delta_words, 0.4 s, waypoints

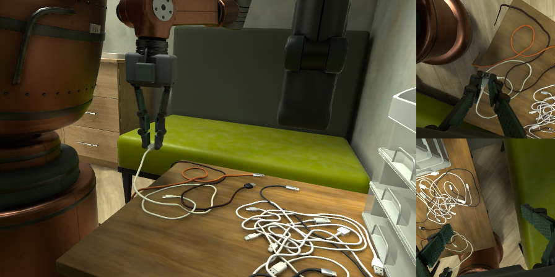R 77 33 209, 0 100 0, -32 0 -95, 138. L -114 180 561, 0 100 0, 99 0 -12, 15. Camera 305, 2 29 96, 100 -6 0

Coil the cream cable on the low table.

R right 0 L right 47 down 58 away 22 cw 21 close 15
